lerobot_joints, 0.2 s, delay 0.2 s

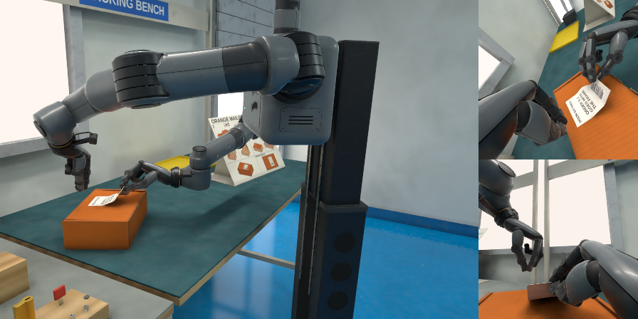R joints -12 49 -44 128 109 55 -44, 467 -152 945, 81 33 -48, 58 -51 63, 0, tips 17 40 123, 24 51 125, 6 50 124, -14 43 56. L joints 80 26 -84 72 115 -47 -46, 578 -103 966, -1 -1 -100, 8 100 -1, 0, tips 17 -40 123, 24 -52 125, 6 -50 124, -13 -41 61. Torso joints 751. Base. Camera 320 924 1299, -17 -95 -24, -99 17 4
{"right_j1.pos": -11.7, "right_j2.pos": 48.7, "right_j3.pos": -43.8, "right_j4.pos": 128.1, "right_j5.pos": 109.0, "right_j6.pos": 55.2, "right_j7.pos": -44.2, "right_grip.pos": 0, "right_thumb_x.pos": 17.1, "right_thumb_y.pos": 40.5, "right_thumb_z.pos": 122.6, "right_index_x.pos": 23.8, "right_index_y.pos": 51.1, "right_index_z.pos": 124.6, "right_middle_x.pos": 5.6, "right_middle_y.pos": 50.4, "right_middle_z.pos": 124.0, "right_ring_x.pos": -13.6, "right_ring_y.pos": 43.1, "right_ring_z.pos": 56.1, "left_j1.pos": 80.4, "left_j2.pos": 25.9, "left_j3.pos": -84.3, "left_j4.pos": 72.1, "left_j5.pos": 114.7, "left_j6.pos": -46.5, "left_j7.pos": -46.1, "left_grip.pos": 0, "left_thumb_x.pos": 16.7, "left_thumb_y.pos": -40.0, "left_thumb_z.pos": 123.2, "left_index_x.pos": 23.9, "left_index_y.pos": -51.5, "left_index_z.pos": 124.8, "left_middle_x.pos": 5.6, "left_middle_y.pos": -49.5, "left_middle_z.pos": 124.2, "left_ring_x.pos": -13.3, "left_ring_y.pos": -41.2, "left_ring_z.pos": 61.4, "t1.pos": 751.0, "forward.pos": 0.0, "left.pos": 0.0, "turn_left.pos": 0.0}

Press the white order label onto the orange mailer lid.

{"right_j1.pos": -11.8, "right_j2.pos": 48.6, "right_j3.pos": -43.8, "right_j4.pos": 128.4, "right_j5.pos": 109.1, "right_j6.pos": 55.3, "right_j7.pos": -44.5, "right_grip.pos": 0, "right_thumb_x.pos": 18.0, "right_thumb_y.pos": 49.6, "right_thumb_z.pos": 119.4, "right_index_x.pos": 22.8, "right_index_y.pos": 42.8, "right_index_z.pos": 121.7, "right_middle_x.pos": 5.6, "right_middle_y.pos": 46.3, "right_middle_z.pos": 121.8, "right_ring_x.pos": -13.5, "right_ring_y.pos": 43.1, "right_ring_z.pos": 56.0, "left_j1.pos": 79.7, "left_j2.pos": 18.8, "left_j3.pos": -88.1, "left_j4.pos": 69.9, "left_j5.pos": 111.9, "left_j6.pos": -40.8, "left_j7.pos": -42.0, "left_grip.pos": 0, "left_thumb_x.pos": 17.6, "left_thumb_y.pos": -43.9, "left_thumb_z.pos": 122.3, "left_index_x.pos": 23.8, "left_index_y.pos": -49.4, "left_index_z.pos": 124.0, "left_middle_x.pos": 5.6, "left_middle_y.pos": -48.7, "left_middle_z.pos": 123.9, "left_ring_x.pos": -13.3, "left_ring_y.pos": -41.2, "left_ring_z.pos": 61.5, "t1.pos": 750.0, "forward.pos": 0.0, "left.pos": 0.0, "turn_left.pos": 0.0}
